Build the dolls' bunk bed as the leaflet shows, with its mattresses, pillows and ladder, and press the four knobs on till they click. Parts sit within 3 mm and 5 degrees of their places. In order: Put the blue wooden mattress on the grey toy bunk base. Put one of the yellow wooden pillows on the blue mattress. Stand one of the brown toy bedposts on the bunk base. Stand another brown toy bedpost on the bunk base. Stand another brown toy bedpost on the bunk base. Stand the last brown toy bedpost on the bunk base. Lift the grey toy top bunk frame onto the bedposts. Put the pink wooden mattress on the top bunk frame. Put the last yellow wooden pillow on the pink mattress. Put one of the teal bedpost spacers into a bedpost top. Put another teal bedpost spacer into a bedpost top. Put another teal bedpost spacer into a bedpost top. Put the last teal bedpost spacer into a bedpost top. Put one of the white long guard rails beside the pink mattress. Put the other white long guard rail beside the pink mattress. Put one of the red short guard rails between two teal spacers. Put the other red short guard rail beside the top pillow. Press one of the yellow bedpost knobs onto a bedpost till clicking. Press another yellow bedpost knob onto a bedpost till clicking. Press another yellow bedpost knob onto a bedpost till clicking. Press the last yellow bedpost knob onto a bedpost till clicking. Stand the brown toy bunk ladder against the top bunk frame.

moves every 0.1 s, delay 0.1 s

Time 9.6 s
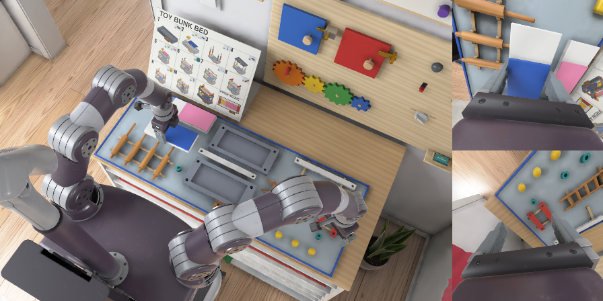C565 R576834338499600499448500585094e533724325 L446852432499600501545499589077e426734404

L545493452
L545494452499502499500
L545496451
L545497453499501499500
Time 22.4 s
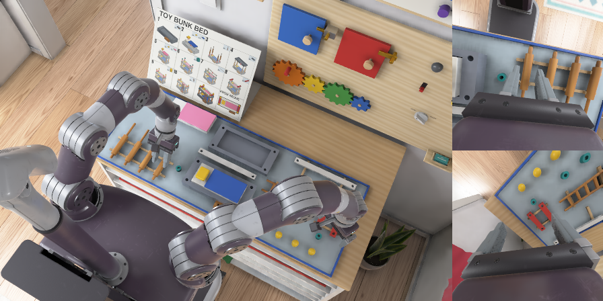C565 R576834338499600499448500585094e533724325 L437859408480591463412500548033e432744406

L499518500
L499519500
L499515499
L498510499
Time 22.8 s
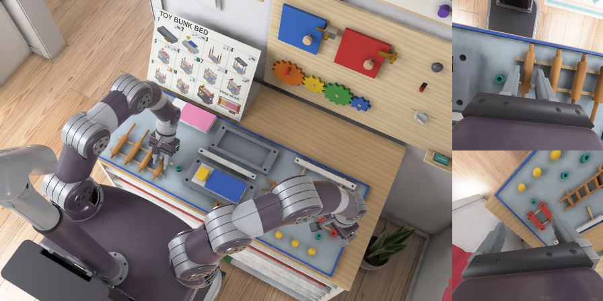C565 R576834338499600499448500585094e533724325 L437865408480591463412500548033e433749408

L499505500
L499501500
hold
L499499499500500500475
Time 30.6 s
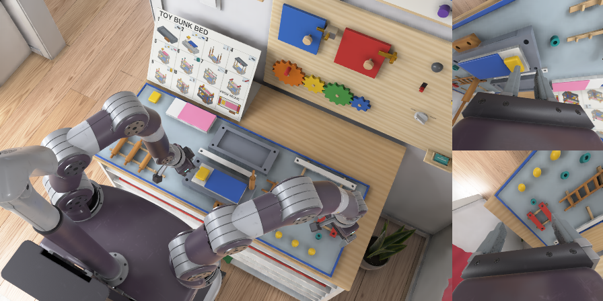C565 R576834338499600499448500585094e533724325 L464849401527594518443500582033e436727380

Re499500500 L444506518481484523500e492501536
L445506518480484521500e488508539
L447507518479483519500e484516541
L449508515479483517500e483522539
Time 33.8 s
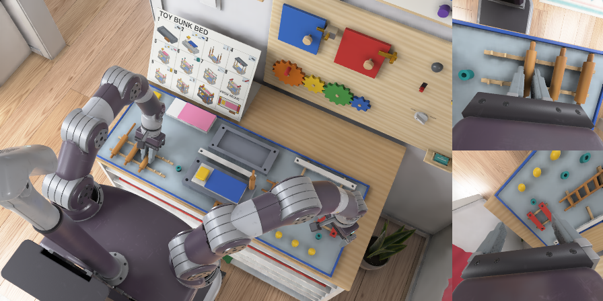C565 R576834338499600499448500585094e533724325 L424867415481592465413501549019e426748415

L525478499520514486500
L530480500523516484500
L531482500523516483500
Re501500500 L531483500523516482500e500483469
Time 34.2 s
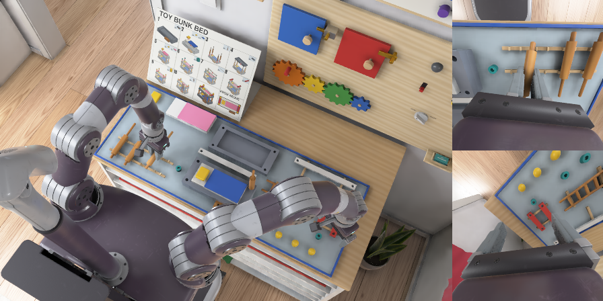C565 R576834338499600499448500585094e533724325 L435858415495600495424500565019e428733403

L531484500524516482500
L533484498524515482500
L533483498522515481500
L532485497517515477500
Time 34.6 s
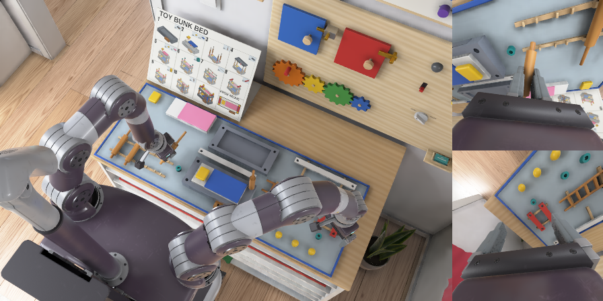C565 R576834338499600499448500585094e533724325 L448851415523594527440492580019e428728391

L531486496511516472500
L530486494508516470500
L528486493507515470500
L524488494507513474500
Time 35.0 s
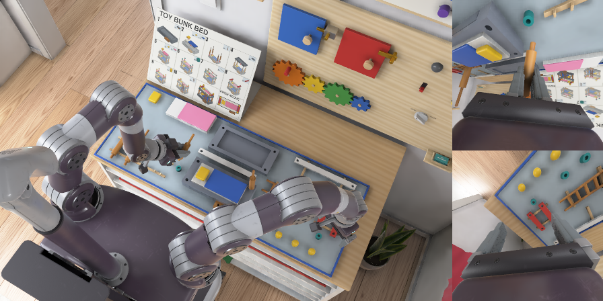C565 R576834338499600499448500585094e533724325 L462845413560572534456494590019e426734392

L519492495506510478500
L514497496504507484500
L508501498503505489500
L503502499
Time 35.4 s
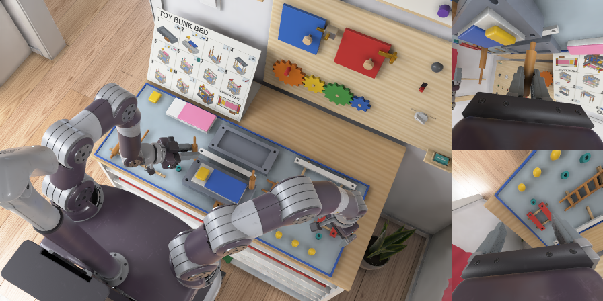C565 R576834338499600499448500585094e533724325 L471841411584547528469499595019e425745398

L500501500501501498500
hold
hold
hold
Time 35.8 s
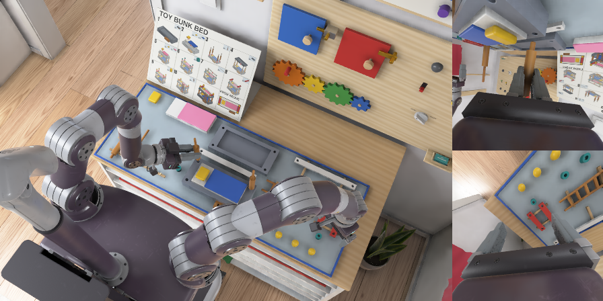C565 R576834338499600499448500585094e533724325 L472842411587542527471499596019e425749399

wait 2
L499505499
L498510499499500500500
L498510500
L498508500
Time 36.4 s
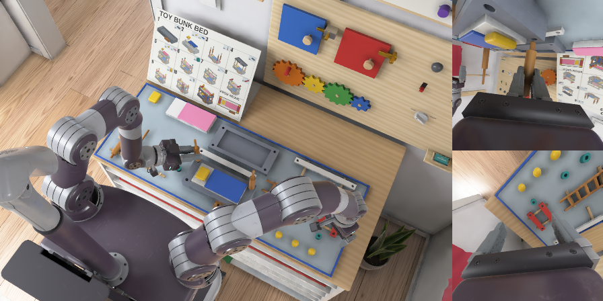C565 R576834338499600499448500585094e533724325 L472845410587542526471499596019e425751400

hold
L499501499
hold
hold
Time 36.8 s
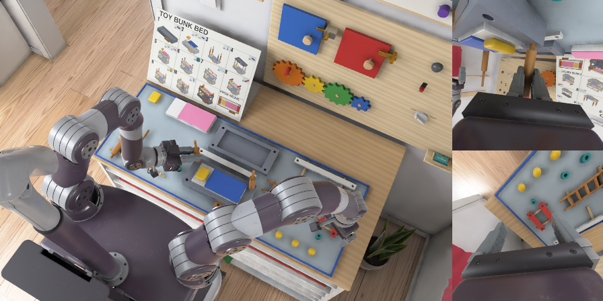C565 R576834338499600499448500585094e533724325 L472846411587542527471499596019e425753401

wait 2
L499503499
L499507499
L499507500
L498505500
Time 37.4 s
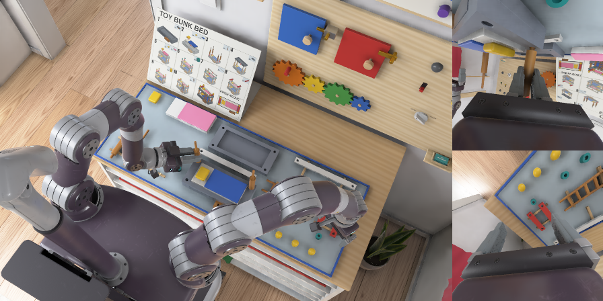C565 R576834338499600499448500585094e533724325 L472848411587542527471499596019e426755401

L499502500
L499501499
hold
hold
L499500499500500500511
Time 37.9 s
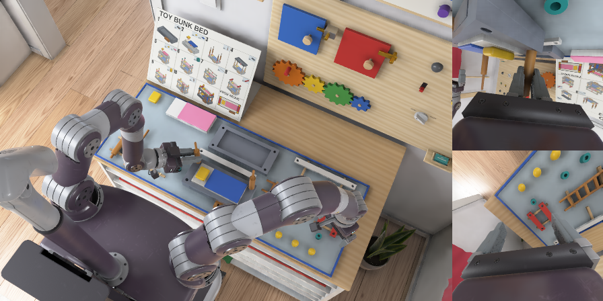C565 R576834338499600499448500585094e533724325 L472849411587542527471499596019e426757401

hold
L499499500
hold
hold
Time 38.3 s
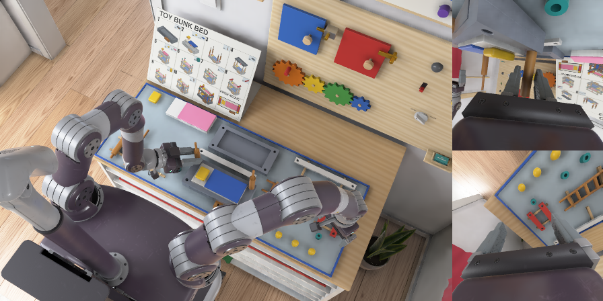C565 R576834338499600499448500585094e533724325 L472850410587542527471499596030e426757401

hold
L489491497
L477484495500499502500
L465485500498496510500
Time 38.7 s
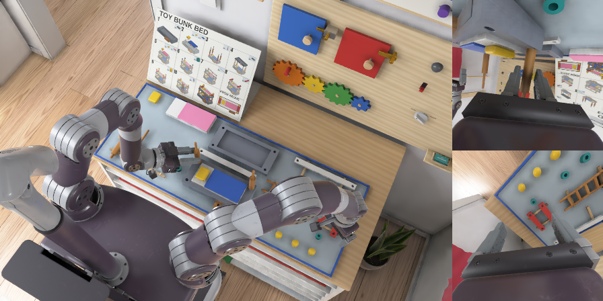C565 R576834338499600499448500585094e533724325 L469847410586543527471499596030e425756402

L459491507496492519500
L460498511494488525500
L464504512493484527500
L467508508493481526500
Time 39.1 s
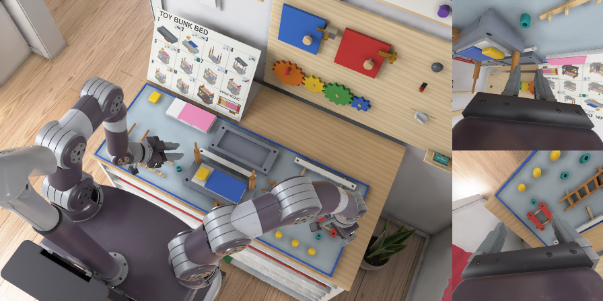C565 R576834338499600499448500585094e533724325 L453845413567566533459495591030e417740400

L466509504492481525500
L465509504488482524500
L465508506484484523503
L466508507480485520500
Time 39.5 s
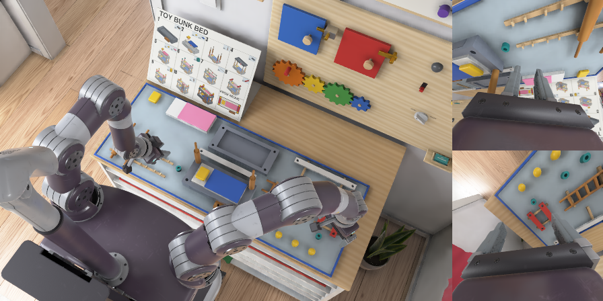C565 R576834338499600499448500585094e533724325 L439849416531589535440490579030e421729394

L466508507476485518500
Re499500500 L466509507474485516500e493502528
L467508506474485514500e493508533
L466508506476486515500
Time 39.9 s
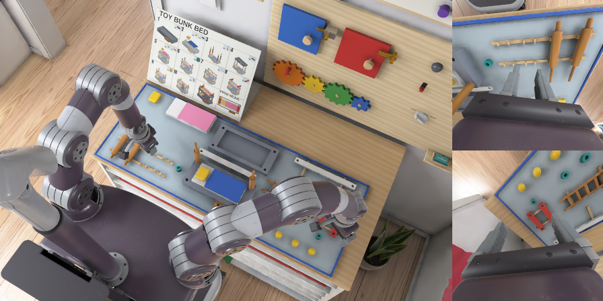C565 R576834338499600499448500585094e533724325 L426853419503600505426498568033e418727400

L466508507478486517500
L472507506480488516500
L478507504483490512500
L484509502488493508500
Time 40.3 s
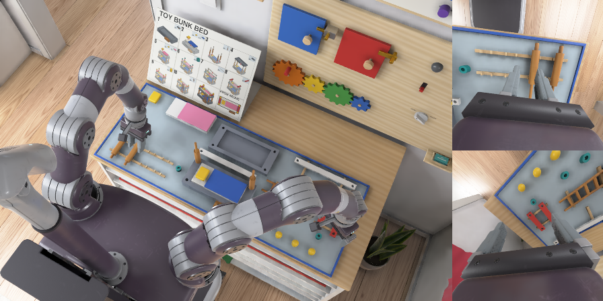C565 R576834338499600499448500585094e533724325 L414856421484595473415501553033e416735413

L489509501493496505500
L494505501
L498501500499500501500
hold
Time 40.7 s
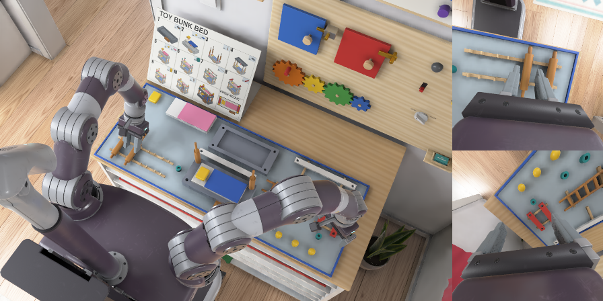C565 R576834338499600499448500585094e533724325 L410859422480591463412501548033e414743418

hold
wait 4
L500500499
hold
hold
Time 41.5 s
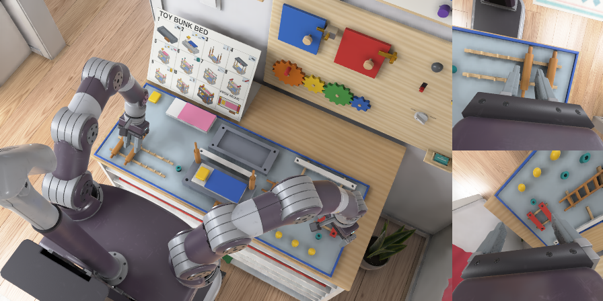C565 R576834338499600499448500585094e533724325 L410859422480590463412500548033e415743418

hold
L499509499
L499519499500499499500
L499521499
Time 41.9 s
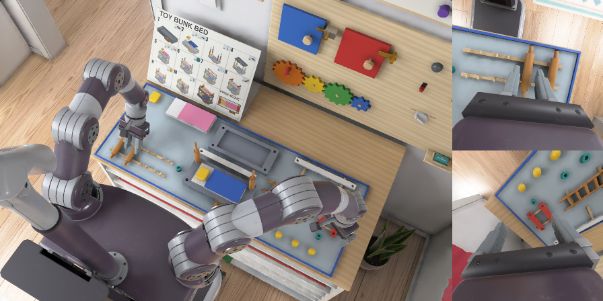C565 R576834338499600499448500585094e533724325 L410862421480590462412500548033e415744419

L499516500
L499510500
hold
L500501499
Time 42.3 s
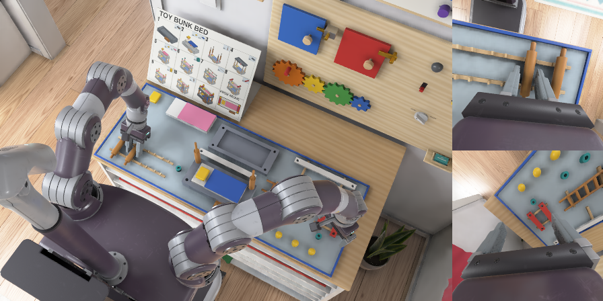C565 R576834338499600499448500585094e533724325 L410868422481590462412501547033e415751421

L500500499501500500476
L499500500
L499500500500500500500
hold
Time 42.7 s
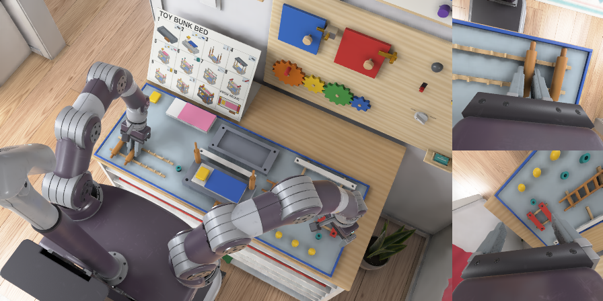C565 R576834338499600499448500585094e533724325 L410869422481591463412501547019e415751420

hold
hold
L501485498501501499500
L505470497502502499500
L514458492506507497500
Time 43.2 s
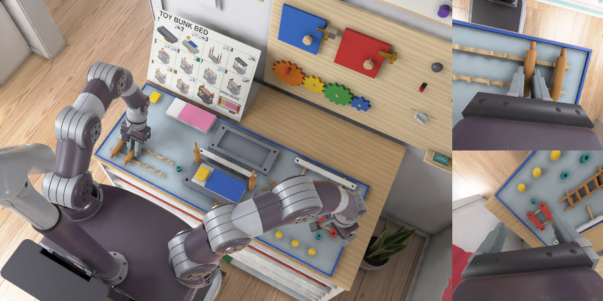C565 R576834338499600499448500585094e533724325 L411867422481591463412501548019e415749420

L524452487510512495500
L535454482514517492500
L544461478515521489500
L548469476515524486500
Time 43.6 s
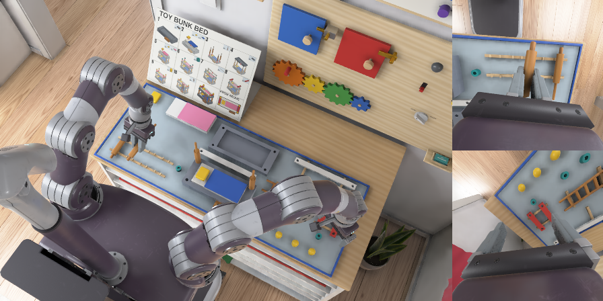C565 R576834338499600499448500585094e533724325 L420848417483597480421498561019e420728406

L550474476515524484500
L551479475514524482500
L552482474513524481500
L553485473513523481500e504491466
